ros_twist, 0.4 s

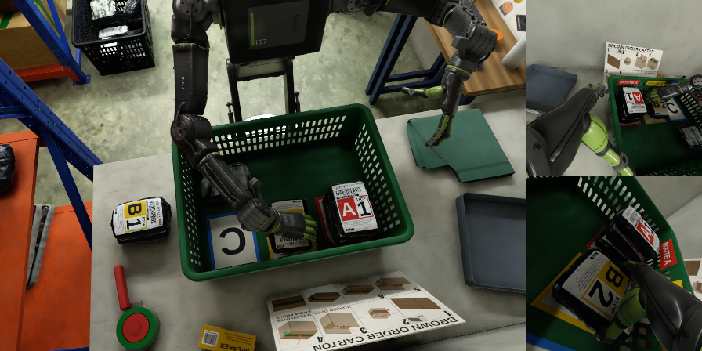R 585 -53 84, 9 -4 -100, 1 100 -4, 96, tips 16 -17 119, 21 120 114, 4 117 118, -13 115 117, -28 112 97. L 412 302 326, -3 -72 -69, -98 -12 17, 96, tips 15 33 110, 21 -126 111, 4 -126 112, -12 -127 108, -29 -120 89. Base. Camera 835 -171 1087, -40 7 -91, 18 98 -1

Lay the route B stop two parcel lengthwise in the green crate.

right_twist: {linear: {x: 0.000, y: 0.011, z: -0.042}, angular: {x: -0.01, y: 0.00, z: 0.14}}
right_gripper: {position: 0.096}
right_thumb: {thumb_x: 0.000, thumb_y: 0.000, thumb_z: 0.000}
right_index: {index_x: 0.000, index_y: 0.000, index_z: 0.000}
right_middle: {middle_x: 0.000, middle_y: 0.000, middle_z: 0.000}
right_ring: {ring_x: 0.000, ring_y: 0.000, ring_z: 0.000}
right_little: {little_x: 0.000, little_y: 0.000, little_z: 0.000}
left_twist: {linear: {x: 0.000, y: 0.000, z: 0.000}, angular: {x: 0.00, y: 0.00, z: 0.00}}
left_gripper: {position: 0.096}
left_thumb: {thumb_x: 0.000, thumb_y: 0.000, thumb_z: 0.000}
left_index: {index_x: 0.000, index_y: 0.000, index_z: 0.000}
left_middle: {middle_x: 0.000, middle_y: 0.000, middle_z: 0.000}
left_ring: {ring_x: 0.000, ring_y: 0.000, ring_z: 0.000}
left_little: {little_x: 0.000, little_y: 0.000, little_z: 0.000}
cmd_vel: {linear: {x: 0.000, y: 0.000}, angular: {z: 0.000}}
